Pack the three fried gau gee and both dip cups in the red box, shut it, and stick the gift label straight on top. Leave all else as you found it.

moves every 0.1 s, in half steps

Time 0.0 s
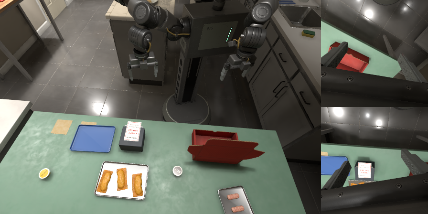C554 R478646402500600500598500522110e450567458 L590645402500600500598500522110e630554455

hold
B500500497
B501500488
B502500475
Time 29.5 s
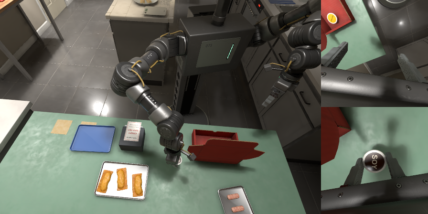C554 R520698317520598493465500406048e466609360 L624645369500600500568500573110e664554418

R509414601502534497500
R531412592504542498500
R565416568504548498500
R594426546504550500500
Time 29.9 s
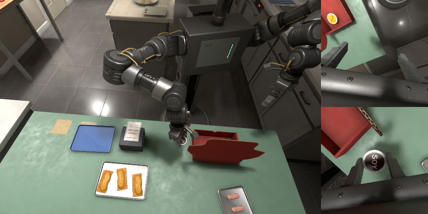C554 R527681333519597488440502420048e459600367 L624645370500600500568500573110e664554418

R619444530504552500500e598446466
R629464522503552499500e620452461
R635480516503554499500
R633492515502554501500
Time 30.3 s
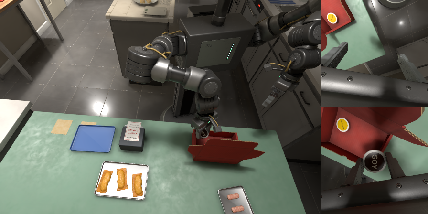C554 R553674337513598484415503447048e482591360 L624645369500600500568500573110e664554418

R633508515501550503500
R631522515499546502500
R626542515499540502500e654518487
R614560515497534501500
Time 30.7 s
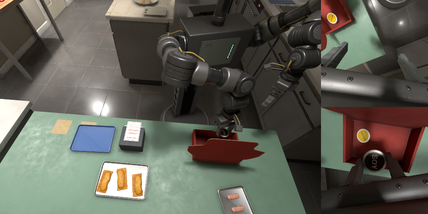C554 R578680340506598481403501475048e513591355 L624645369500600500568500573110e664554418

R588578512497520501500
R561586509499508502500
R531574503
R512554500
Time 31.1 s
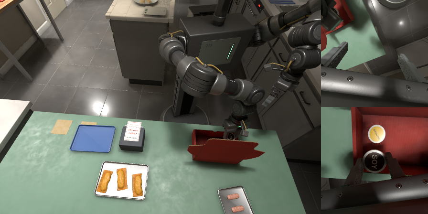C554 R590695342503598480402499481048e531602354 L624645369500600500568500573110e664554418

R500528500
R500510500
hold
hold
hold
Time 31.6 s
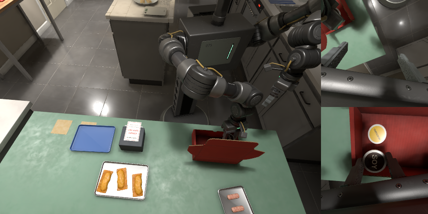C554 R590698342504598480402500481048e532605354 L624645369500600500568500573110e664554418

R497516501
R497534501
R497550501
R500556500
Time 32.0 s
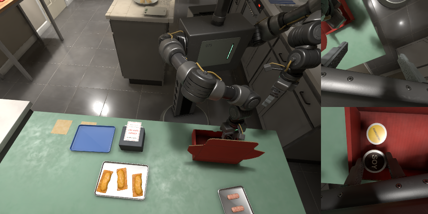C554 R589703342504598480402500481048e532609353 L624645369500600500568500573110e664554418

R500552500
R500540500
R500528500
R499522502500500500506e503510499
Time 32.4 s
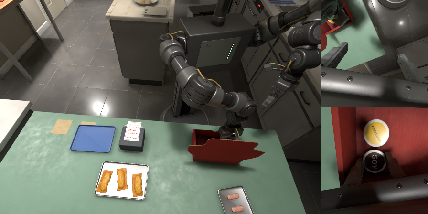C554 R589712342504598480402500481048e533615352 L624645369500600500568500573110e664554418

R499514502
hold
hold
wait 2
R500496500 L500496500
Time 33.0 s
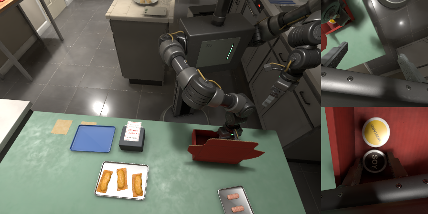C554 R589714342504598480402500481054e534616352 L624645369500600500568500573110e664554418

R500486500e500486500 L500486500e500486500
R500472500e500470500 L500472500e501470498
R500456500e500456500 L499458502e501456498
R500446500e498448499 L499446502e499450502
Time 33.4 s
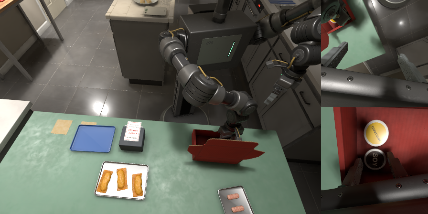C554 R589709342504598480402500481054e534611352 L624640369500600500568500573110e664549418

R500440500e497444501 L499438502e498448506
R500446500e497448501 L500444500e500450504
R499452502e500454500 L500454500e500454500
R500454500e500454500 L501456498e500454500
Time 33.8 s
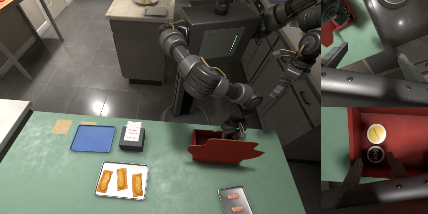C554 R589698342504598480402500481054e534600352 L624629369500600500568500573110e664539419

R500456500e500454500 L500456500e500456500
R500456500e500456500 L500456500e500456500
R499456502e500456500 L499458502e501456498
R500456500e500456500 L500458500e501456498
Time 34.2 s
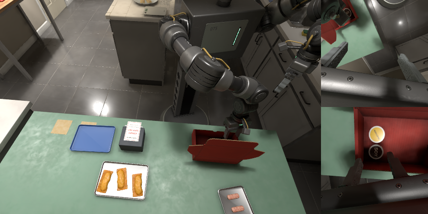C554 R589689342504598480402500481054e534591352 L624620369500600500568500573110e664530419

R500460500e500458500 L500460500e501458498
R500468500e501466498 L500466500e502460494
R500484500e501480498 L500482500e502474494
hold
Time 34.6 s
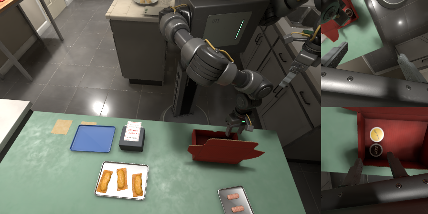C554 R589682342504598480402500481054e534585352 L624614369500600500568500573110e664522418

hold
R500498500
hold
hold
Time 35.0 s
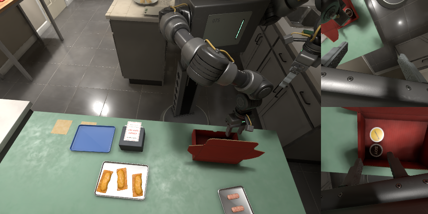C554 R589683342504598480402500480054e534585352 L624614369500600500568500573110e664522418

R476500501500500500503
R446500503
R410502506498500499500
R385502509
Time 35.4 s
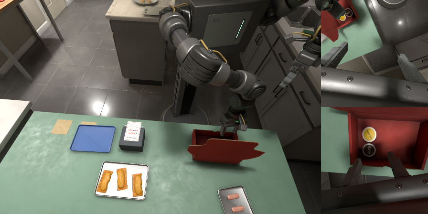C554 R580683342504598479402500480057e525584350 L625614369500600500568500573110e664522418

R366504511497500501500e378494490
R359506508496500500500e372496498
R359512501496500500500e364500507
R360516492496500500500e358506517
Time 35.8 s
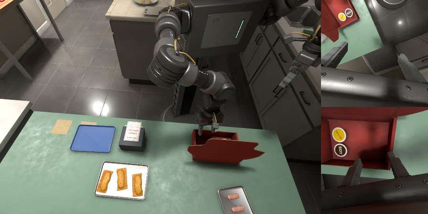C554 R553684343505597476402500480057e500583349 L624614369500600500568500573110e664522418

R362520482496500500500e356516528
R364520471496500500500e355520540
R366522461496500500500e351538554
R367522452494500498500e359544563
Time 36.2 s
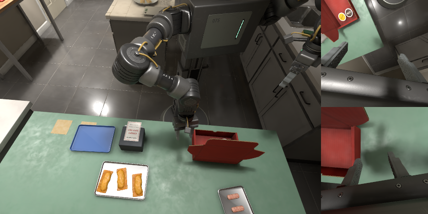C554 R526688338506596473402500480057e470588356 L624614369500600500568500573110e664522418

R367520445493500500500e373536570
R372518441e398522570
R375518438496500500500e420512560
R376518434496500500500e434518555
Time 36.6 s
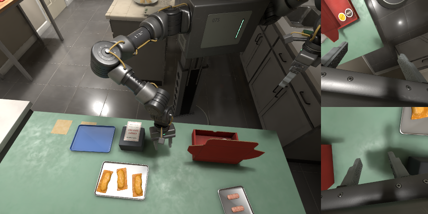C554 R500692326506595470402500480057e448594370 L624614369500600500568500573110e664522418

R376516429494498498500e442526553
R375518431
R375520431496500500500
R380516427496500500500
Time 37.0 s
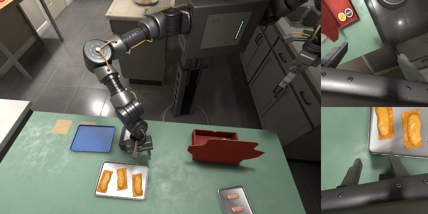C554 R475696312507594468402501480057e440598378 L624614369500600500568500573110e664523418

R389518433 L502500501
R404516438497500501500
R429516452
R454516465
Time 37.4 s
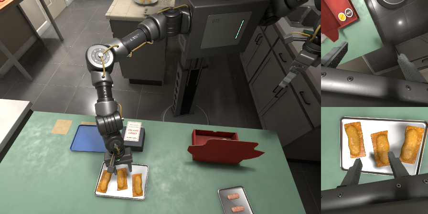C554 R455700300507594467402500480057e442602376 L624614369500600500568500573110e664522418

R480510483
R493504496
R500498500
hold
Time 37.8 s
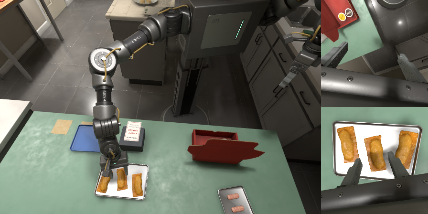C554 R452701297507594466402500480057e443603374 L624614369500600500568500573110e664522418

hold
hold
R502522501500502500500
R502546501500504500500
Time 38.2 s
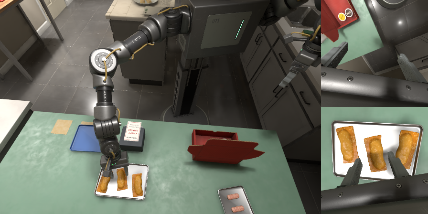C554 R452704297507594466402500481057e444604374 L624614369500600500568500573110e664522418

R502558497
R504556491
R503546488
R502534489
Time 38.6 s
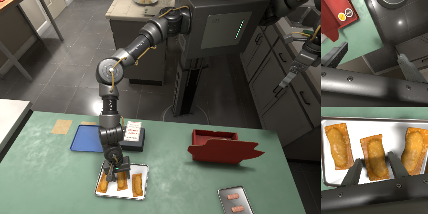C554 R453714295507594466402500481057e448611371 L624614369500600500568500573110e664522418

R502516494
hold
R502506501500500500497
hold
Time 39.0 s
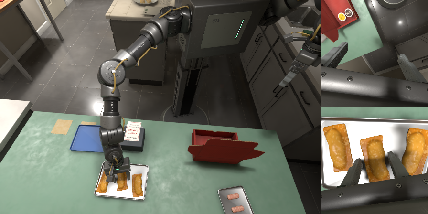C554 R453715295506594466402500482054e450613370 L624614370500600500568500573110e664522418

hold
R499506502503500499497
hold
R499506502500500500497
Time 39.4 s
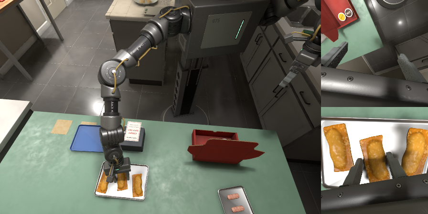C554 R453715295506594466402500482049e450613370 L625614370500600500568500573110e664522418

R500506500500500500500
R500506500500500500497
hold
hold
R499484502503500499496
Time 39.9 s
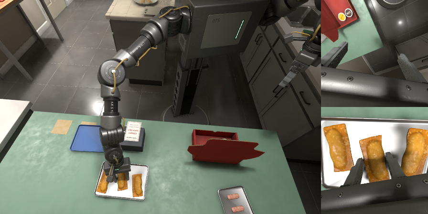C554 R453715295506594466402500482048e450613370 L624614370500600500568500573110e664522418

R505460503503500499509
R529446514500500500500e475454513
R562450533500500500509e473454516
R592458550500504500500e475458520
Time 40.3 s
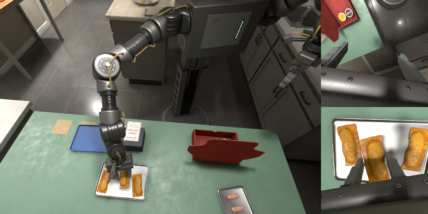C554 R458707298506594466402500482048e446606372 L624614369500600500568500573110e664522418

R611462557501506498500
R619466563501508498500
R622470565502508497500
R618472567502508497500
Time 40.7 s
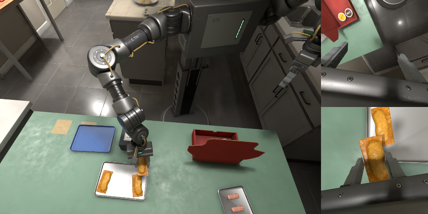C554 R481700310505594466401501487048e444601374 L624614369500600500568500573110e664522418

R617472569502508497500e524484475
R618472572501510498500e541482462
R615472577501512498500
R611470579500512500500
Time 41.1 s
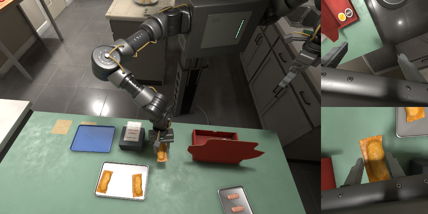C554 R504694325505594466400503494048e450598368 L624613369500600500568500573110e664522418

R605476580502510501500
R614484567501510503500e619488427
R623494546501510503500e649488425
R633504519501510503500e665496433
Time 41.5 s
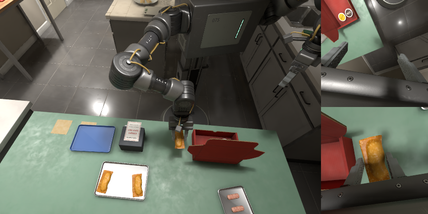C554 R526690338501594466400502501048e472596355 L624613369500600500568500573110e664522418

R635512502501510503500e664506449
R626518493501510503500
R608524491500508500500
R578526493
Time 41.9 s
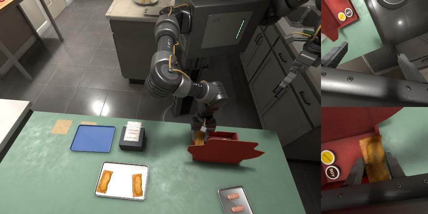C554 R551694338497594466400500507048e502598348 L625614369500600500568500573110e664522418

R547526494498502499500
R521518497500502500500
hold
hold
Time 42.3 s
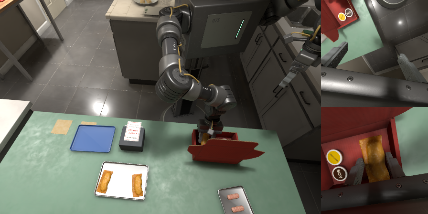C554 R557697337497594466400500509048e509602348 L624614369500600500568500573110e664522418

hold
R501516503
R501536503
R499554502
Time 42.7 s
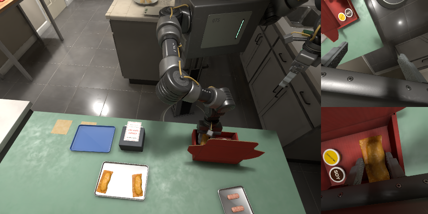C554 R558702337497594466400500509048e509604348 L624614369500600500568500573110e664522418

R498558499498500499500
R500554500
R502544501
R500532500e505520503
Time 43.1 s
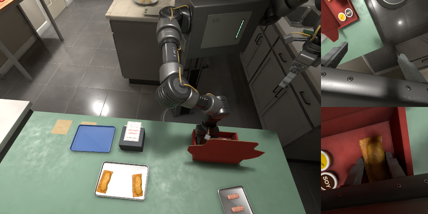C554 R558712337497594466400500509048e510613349 L624614369500600500568500573110e664522418

R500524500500500500510e506510502
R500512500500500500506e502506501
Re502504501
hold
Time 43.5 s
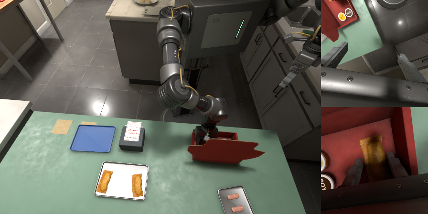C554 R558714337497594466400500509054e510614349 L624614369500600500568500573110e664522418

hold
hold
hold
R500478500
R500452500
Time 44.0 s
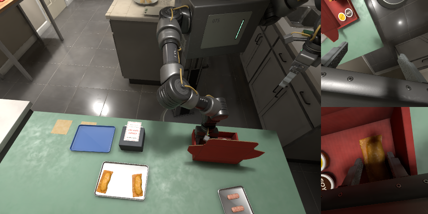C554 R557713337497594466400500509054e510613349 L624614369500600500568500573110e664522418

R500424500
R494412501500500500503
R467418500500498500500
R432436499500496500500
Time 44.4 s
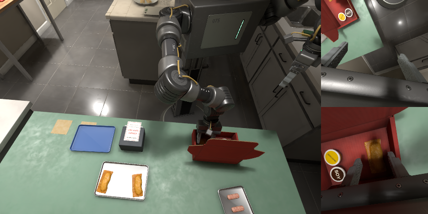C554 R556697337498594465400501508057e506602348 L625614369500600500568500573110e664522418

R396458495502494501500e390458512
R375472491502492501500e366468523
R367484485500492500500e352480537
R369490477500490500500
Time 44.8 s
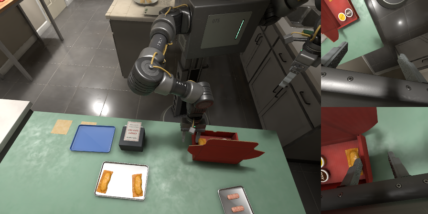C554 R533691335499594466400500503057e481596352 L624614369500600500568500573110e664522418

R378502457500490500500
R389514435500490500500
R401522417500490500500
R408524407500490500500
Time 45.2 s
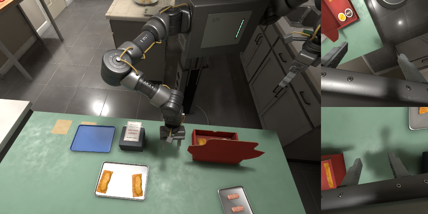C554 R510693323502594466400500496057e458598363 L624614370500600500568500573110e664522418

R408522407500490500500e462508525
R403518411500490500500e474502519
R398514415497490501500
R399512418497490501500
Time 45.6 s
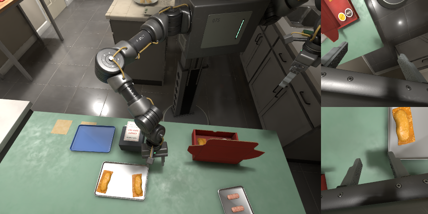C554 R491697305504594466401500490057e452599367 L624614369500600500568500573110e664522418

R403514425
R415514436500496500500
R439516451
R462514466
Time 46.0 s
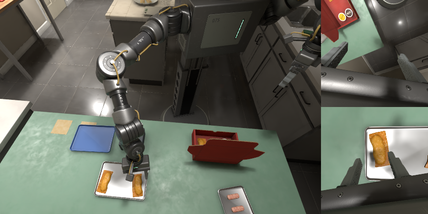C554 R474700292505594466401501486057e453602366 L624614369500600500568500573110e664522418

R482510484
hold
hold
hold
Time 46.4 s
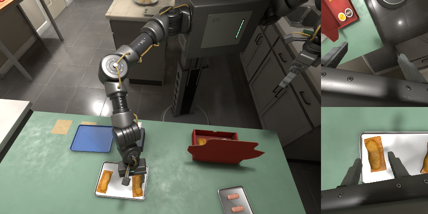C554 R471701290505594466401500486057e454604365 L624614369500600500568500573110e664522418

hold
R501522503500500500497
R501544503500502500496
R500556500
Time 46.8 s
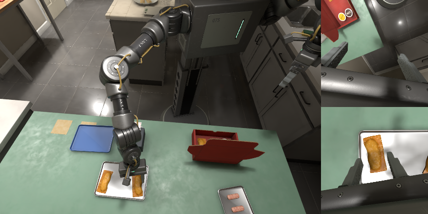C554 R471705290505594466401500487053e455606365 L624614369500600500568500573110e664522418

R503552492
R502544489
R502532489
R502518494499500502503
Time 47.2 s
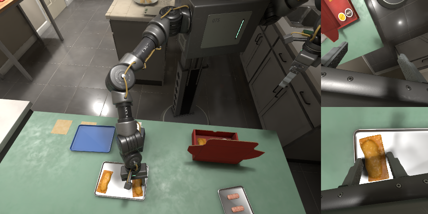C554 R472714288505594466401500487053e460613363 L624614369500600500568500573110e664522418

hold
hold
R500502500500500500497
hold
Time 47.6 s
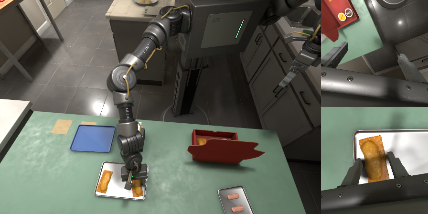C554 R472715288504594466401500487056e461614363 L624614370500600500568500573110e664522418

hold
R500502500500500500497
hold
R500502500500500500497
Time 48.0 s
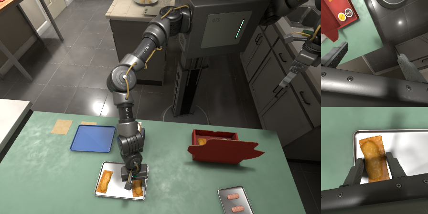C554 R472715288504594466401500487050e461614363 L624614370500600500568500573110e664522418

hold
hold
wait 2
R500478500
R504454505
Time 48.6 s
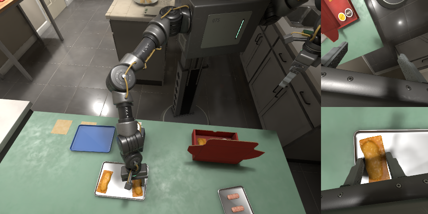C554 R472712288504594466401500487048e460613363 L624614369500600500568500573110e664522418

R525438524
R550440551e460444522
R575442572499504497500
R589446586498506496500
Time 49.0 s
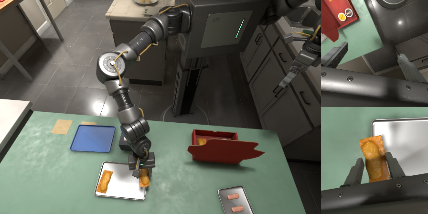C554 R483701299505594465401501489048e452603367 L624614369500600500568500573110e664522418

R596452595496508495500
R597454596497508493500
R595458600497508493500e496480502
R597462601499508494500e514482485
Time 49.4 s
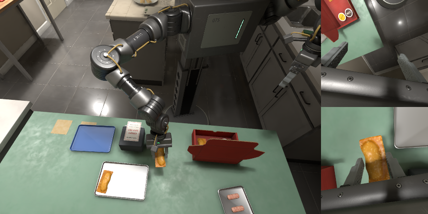C554 R501692318506592462400504494048e448598370 L624614369500600500568500573110e664522418

R600468603499508497500e541482467
R604476596499510497500e570482448
R614492578503510499500
R627506558503510502500
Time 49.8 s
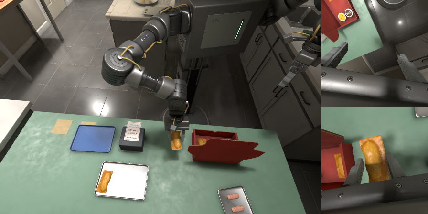C554 R522688336505592462400506501048e461595361 L624613370500600500568500573110e664522418

R637516532505510503500
R642520513504510505500
R643522500506508506500e681508460
R642520494506508506500e677498477
